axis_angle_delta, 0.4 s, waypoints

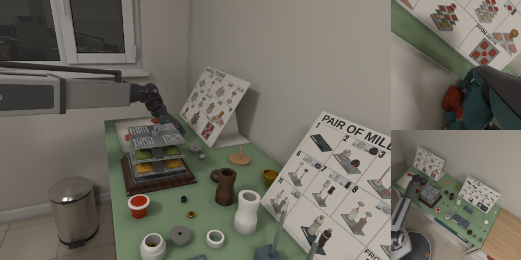R 585 515 4, -10 -5 -99, 97 22 -11, 25, tips 16 17 107, 16 79 105, 6 37 87, -9 32 78, -19 32 71. Base. Camera 633 -399 452, 6 92 -40, 100 -4 4

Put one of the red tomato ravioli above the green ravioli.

position: 0.0 0.0 -0.1; rotation: -0.24 0.95 0.18 0.1; gripper: 1.9; thumb: 0.0 0.5 -0.1; index: 0.0 -0.6 0.0; middle: 0.0 -0.1 -0.1; ring: 0.0 -0.1 -0.2; little: 0.1 0.0 -0.1
base: 0.0 0.0 0.0
